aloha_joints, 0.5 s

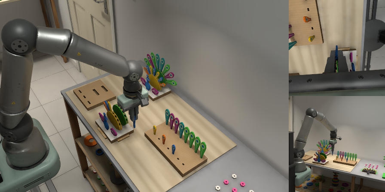R joints 41 13 20 114 -6 54 -108, 435 -178 172, 0 -1 -100, -100 1 0, 5. Torso joints 463. Camera 12 -855 971, 43 62 -65, 82 -58 0
[0.722, 0.228, 0.342, 1.981, -0.101, 0.944, -1.891, 0.04, 0.463]

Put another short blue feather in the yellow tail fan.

[0.584, 0.094, 0.424, 2.115, -0.051, 0.943, -1.694, 0.05, 0.463]
